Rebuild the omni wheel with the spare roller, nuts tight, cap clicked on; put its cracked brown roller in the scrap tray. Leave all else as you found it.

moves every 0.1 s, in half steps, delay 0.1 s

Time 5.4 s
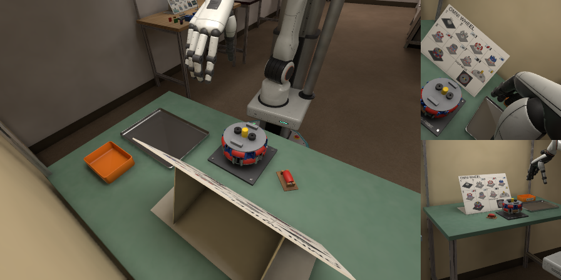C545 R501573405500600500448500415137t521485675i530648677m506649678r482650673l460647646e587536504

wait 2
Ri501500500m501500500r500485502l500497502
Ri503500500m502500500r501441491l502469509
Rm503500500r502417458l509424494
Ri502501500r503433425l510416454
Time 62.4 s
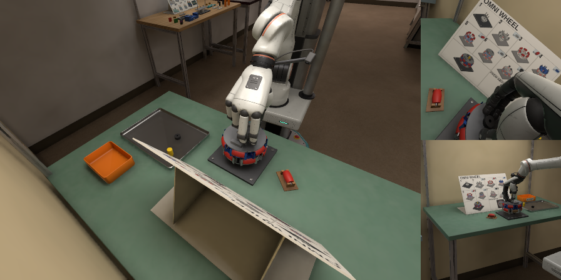C545 R525610364501600500442500418026t520543677i534590678m509590678r486559587l469557580e577536490

R500498500502558502500t501505499r500498506
R498498500500566504500t501512497i499494498m499495498r500499501l501500501
R498496498500566504500t501513496i499494498m499494497r500500496l501501496
R498496498502544504500t501513496i499494498m500494497
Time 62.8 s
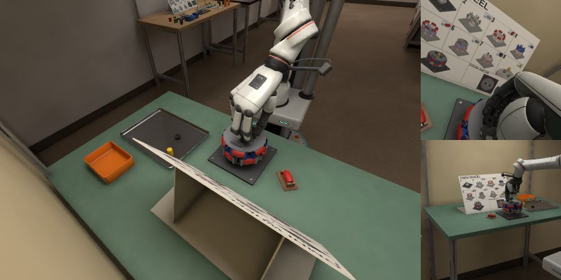C545 R525611364501600499412501453016t521549675i533586677m508587677r486558590l470556582e576536485

R498496498502514502500t503515496i499494499m500493498r500500496l501501496
R498496500502476502500r500501496l501501497
R498498502500446500500r500501496l500501497
R498498504500434500500t503516495i499494498r500501496l500501497
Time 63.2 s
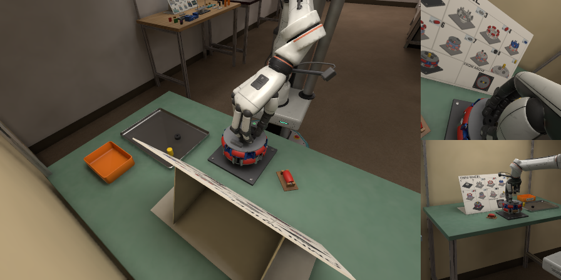C545 R525611364500600501418501443015t521550676i533585677m509586677r486558585l470557577e576536486

R498498502498436500500i499493498m500493497r499501496l500501497
R498498502498444500500
R498498502498448498500t502516495r499501497l500501497
R500498502498450498500
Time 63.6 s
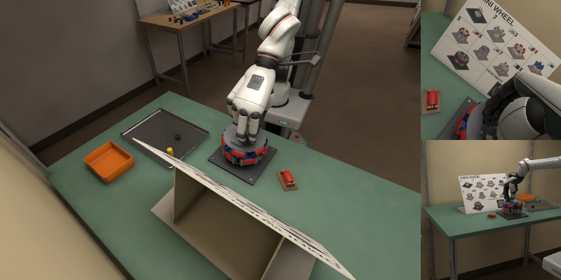C545 R525610364500600501451501413015t521550676i533585677m509586677r486559581l469559574e576536490

R500498502498450498500r500502498
R500498502498448498500
R500498502498448498500
R500498500498448498500
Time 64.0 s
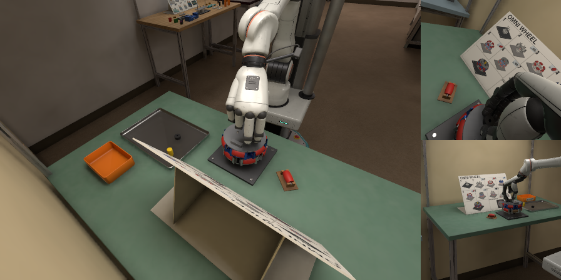C545 R525610364500600501483501401015t521550676i533585677m509586677r486561580l469559572e575536489

R500498500498446498500
R500498500498440498500
R502498500500436498500
R502498500500444498500t501511497i499496499m500496499
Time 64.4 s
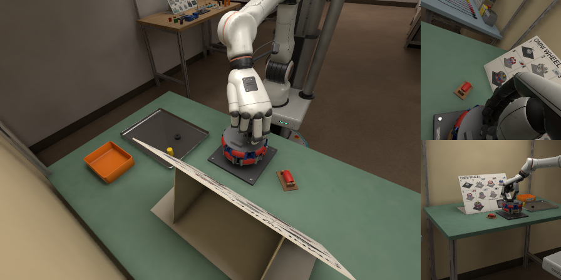C545 R524610364499600500532500405015t521549676i533584677m509585677r486561579l469559572e567538480

R502498500500468498500t500503500i500499500m500499500
R502498500502496498500t499500500i500501500m500501500
R502500502502532498500t499499500i500502500m500502500
R502500502502556500500t499499499i500503500m500503500
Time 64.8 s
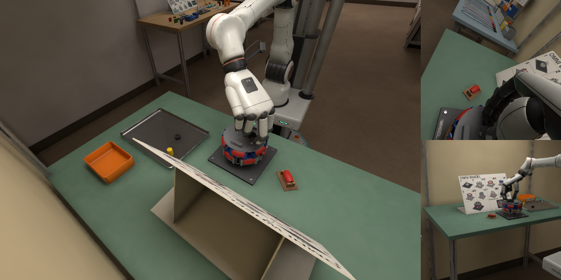C545 R524610364500600500536500407018t521546677i533585677m509586677r486561579l469559572e566538478

R504498502500564500500t500499499i500503500m500503500
R502498502500562502500
R502500504500558502500t500499500
R500500504500554504500t500498500i500501500r500499502l501498503
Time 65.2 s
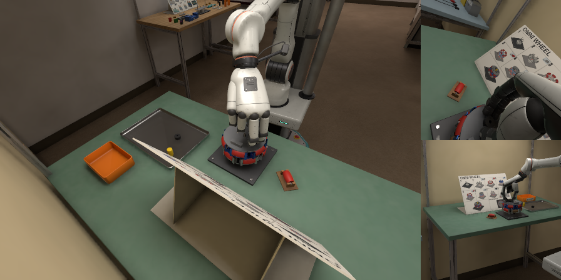C545 R525610364502600501491501400022t521545676i533588677m509589677r486561579l469559572e573536486

R500498502500552504500i500502500m500501500r500499505l500498505
R500498500500552504500t500498501r500499505
R500498500500552504500m500501501r500498509l501498507
R502498502500550504500
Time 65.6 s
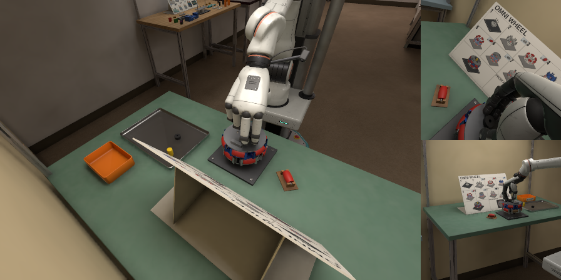C545 R525610364501600500453501412026t521543677i533590677m509590677r486558587l469556578e576536490

R500498502500550504500t501501500i500501500r500499507l501499506
R500498500500556502500i500500501
R500498498500564502500t501508498i500498500m500496499r500500501l500500501
R498498498502568504500t501515496i499494498m500493497r500500496l501501497
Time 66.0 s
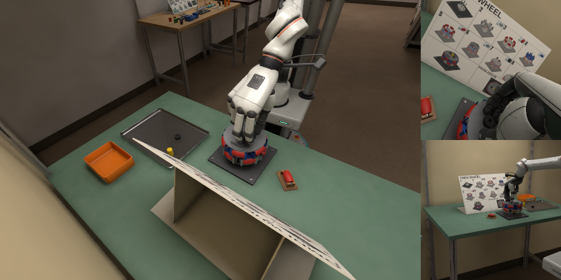C545 R525610364502600499421501439023t522545676i533590678m509590678r486557593l470555584e576536488

R498496498502554504500
R498496498502528502500t501515496i499494499m500494498r500500496l501501496
R498496500502492502500t502515496i500496499r500500496l501501497
R498498502500456502500i500495499m499493498r500500496l501501497
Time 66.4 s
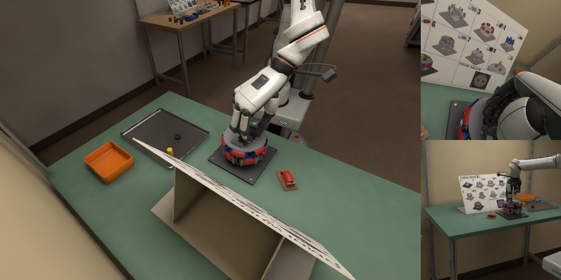C545 R525611363501600500409501459016t520550675i533586677m509587677r486557588l470557580e576537483

R498498502500436500500t503515495r500501496l500501497
R498498502500432500500i499494499m500493498r500501496l500500497
R498498502498440500500t501515495r499501496l500501497
R498498502496446500500t499514496i499494498r499501496l500501497
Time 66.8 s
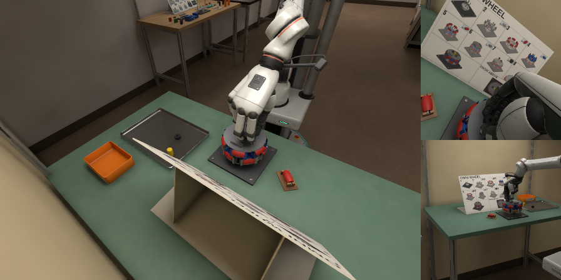C545 R525610364500600502440501420013t524551675i533586677m508585677r486558583l470558575e576536490

R498498500496450500500
R498498500498450498500r500502498l500501498
R500498500498450498500
R500500502498450498500
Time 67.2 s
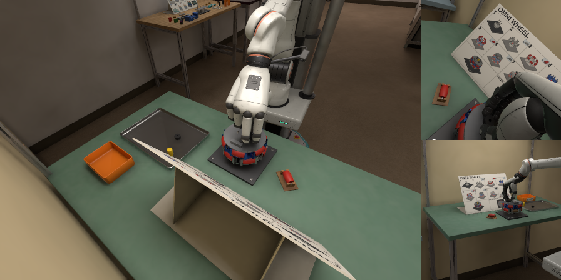C545 R525610364500600501474501403014t523550676i533585677m509585677r486560580l469559572e575536489

R500498502498448498500
R500498500498446498500
R500498500500442498500
R500498500500438498500
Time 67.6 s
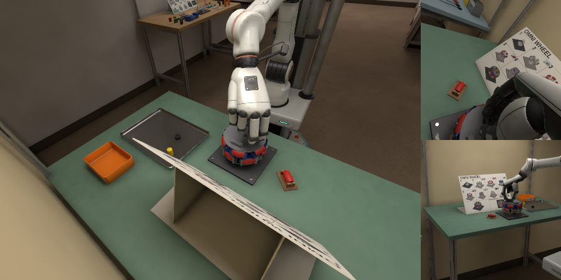C545 R524610364499600500515500401014t523550676i533585677m509585677r486560580l469559572e571537483

R500500500500438496500
R502496500500458496500
R502492500502482496500t499516495i499496499r499501499
R504490500502496498500
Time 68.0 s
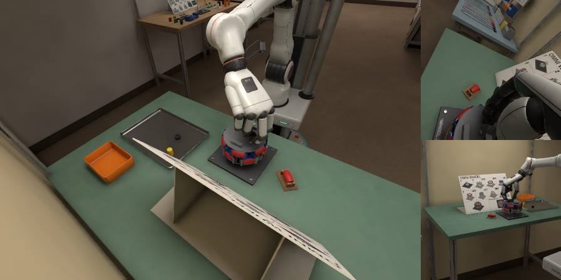C545 R524609364500600499545499411014t523551676i534586677m509585677r486561580l469559572e565539476

R502494502
R502496504t498513495i499493498m500493497
hold
R500498502
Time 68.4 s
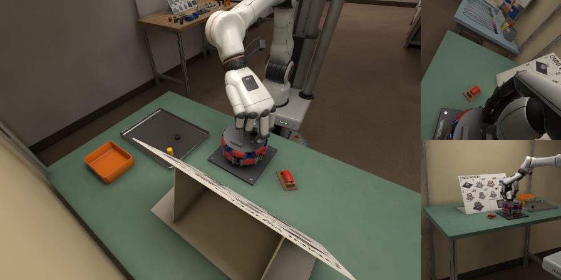C545 R525609364500600500545500411013t523552675i534586677m509586677r485561579l469559572e565539476

hold
R500498502
R498482504500504500500
R492466508500506500500
R468464523500514500500
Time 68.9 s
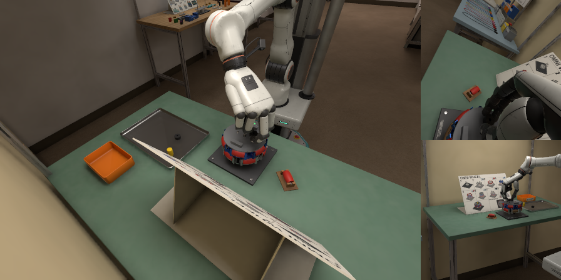C545 R524606364500600500544500410013t523552675i534586677m509586677r485561579l469559572e565539477

R437476539500524500500
R421488551500530500500
R417496555500532500500
R415500555500532502500
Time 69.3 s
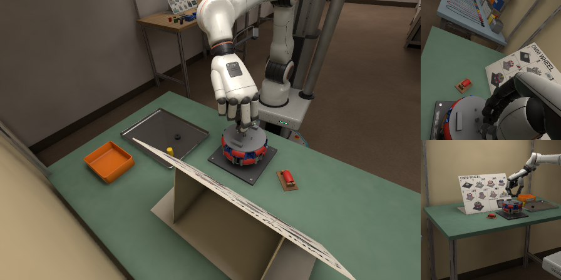C545 R510602373501600500527500404013t523552675i534586677m509586677r485561579l469559572e565538481

R415502555500532502500
R417508553502530502500
R417516553502530502500
R421532551502532502500
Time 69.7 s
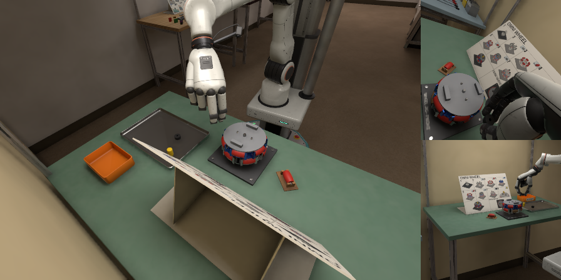C545 R492603384501600500503500400013t523552675i534586677m509586677r485561579l469559572e564538484

R427546547502532502500
R439564539500532502500
R451578531500532502500
R470584522502530504500
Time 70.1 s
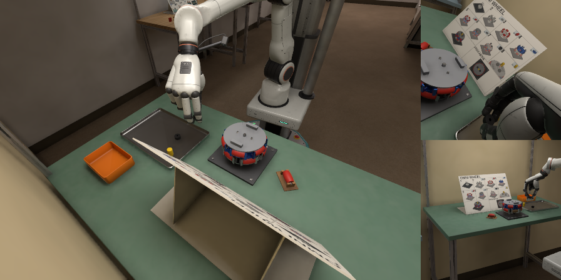C545 R477615393502600499479500402013t523552675i534586677m509586677r485561579l469559572e563538485

R482584514502528504500
R492568506500520504500
R498546502500512504500
R502528500500506502500t497513496i498494498
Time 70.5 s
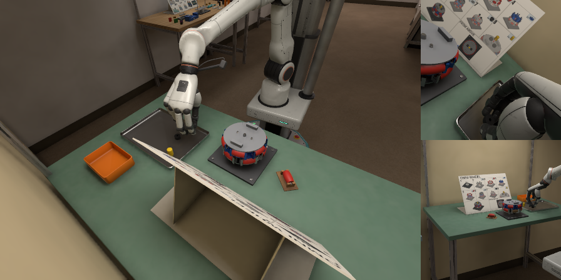C545 R473631396501600500462500408013t523552675i534586677m509586677r485561579l469559572e562538485

R502520500
R500510500
R502502500500500502500
R502500502
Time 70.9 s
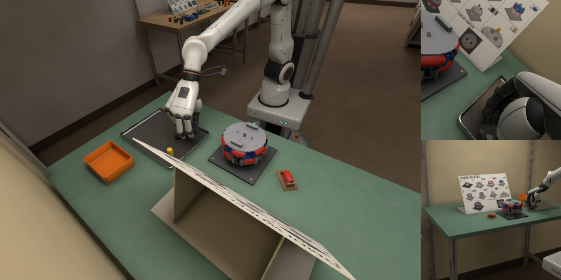C545 R473635396500600500460500408014t521551675i533586677m509586677r485561579l469559572e562538484

hold
Rt499511496i499495498m500493497
Rt500505499i500498500m500497499
Rt500499500i500501500m500501500
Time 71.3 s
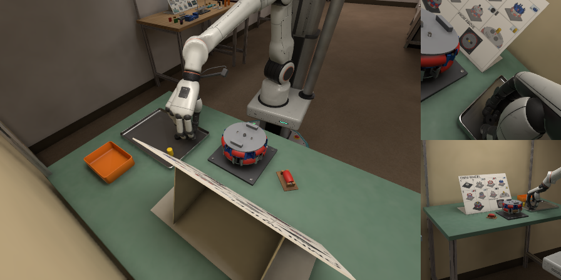C545 R473635396500600500460500408014t521551675i533586677m509586677r485561579l469559572e562538485

Rt500499500m500501500
Rt500498500i500502500m500502500
Rt500498500i500503500m500502500
Rt500495500i500505500m500504500r500500501l500500501
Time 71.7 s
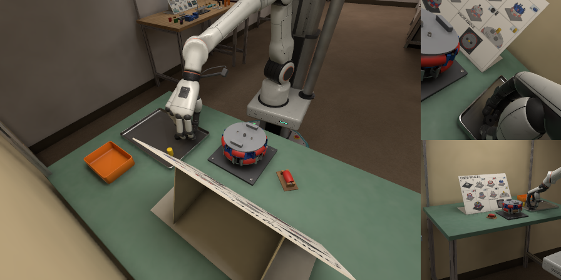C545 R473635396500600500460500408018t521549676i534587677m509588678r485561579l469559572e562538485

Rt500492500i500507500m500505500r500499502l500499502
Rt500490501i500507501m500505500r500497509l501497507
Rt500491501i500506501m500504500r500498506l501498505
Rt500494501r500498511l501498509
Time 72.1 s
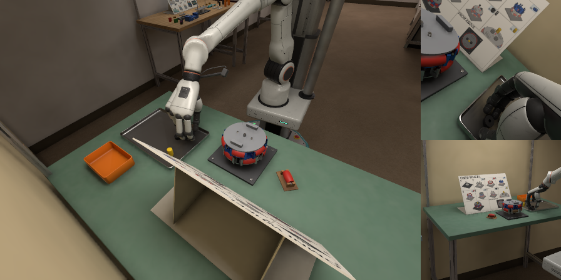C545 R473635396500600500460500408032t521541676i533594677m509594677r486558585l469557577e562538485

R502484500t500501500i500501500m501500500
R502460500t500507500i500498500m500497500r500500503l501500502
R504430500500504500500t500506500m500498500r500501500l501500500
R508412496500508500500t500499500i500500501m500501500l501500501
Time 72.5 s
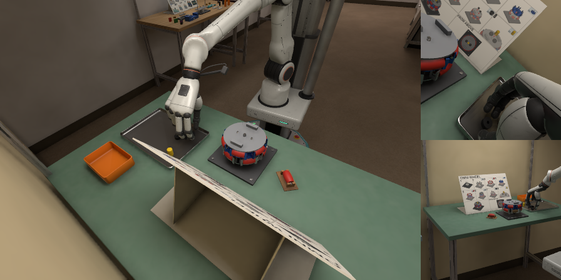C545 R473629396500600500460500408031t521542676i533595678m509593677r486557592l469556583e564537486

R522404488500510500500t500488500i500508500m500509500r500500501
R536406479500512500500t500495500i500501500m500502500
R555422469500512500500t500493501i500504500m500504501
R571442459502510500500t500491500i500507500m500508500
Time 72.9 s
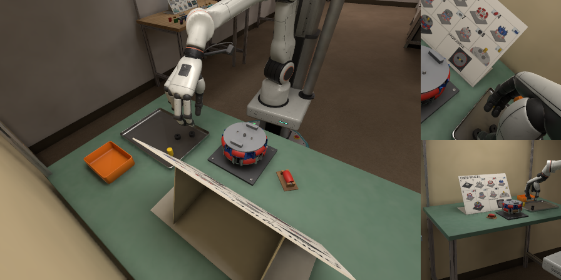C545 R479609392500600499452499412041t521536676i533598678m509598678r486557593l470556584e571536490

R581464453502510500500t500486500i500514500m500514500
R585482449500510500500t500484500i500516500m500516500
R587494449500510500500t500483500i500517500m500517500
R589496447500510498500t500483500i500517500m500517500
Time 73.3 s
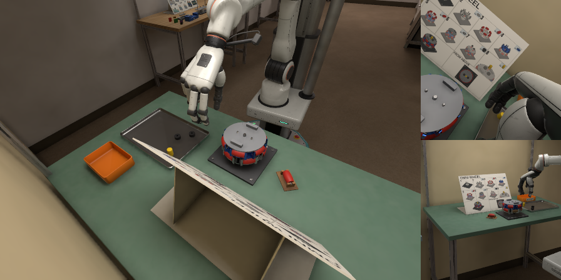C545 R497603381500600500445500416075t521519677i533615678m509615678r486557593l470556584e576536493

R587498449498510498500t500484500i500515500m500515500
R583500453498510500500
R567502463500508500500
R546504473500504498500
